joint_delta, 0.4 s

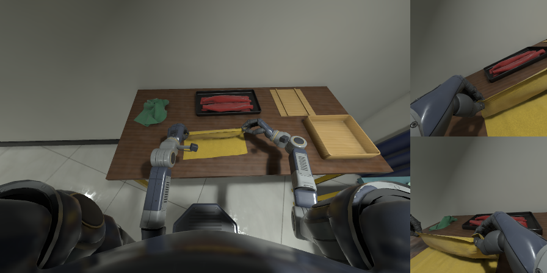R joints 71 24 -61 69 106 -63 -43, 517 -201 100, 13 86 -49, 91 9 40, 0, tips 15 44 122, 21 55 125, 4 54 125, -13 50 122, -27 52 109. L joints 46 -16 -52 111 -6 -39 8, 482 94 101, 41 -22 -89, -91 -9 -40, 0, tips 15 -40 125, 22 -50 126, 3 -48 126, -13 -47 122, -28 -49 109. Torso joints 646. Base. Head 0 57. Camera 102 -1 674, 54 0 -84, 0 -100 0

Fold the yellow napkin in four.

R593438469522469465421500t502507498i500494497m500499498r500500500l500500500 L389401632494494649448500t502484494i499509497m501505498r500500500l500499500 B500500500
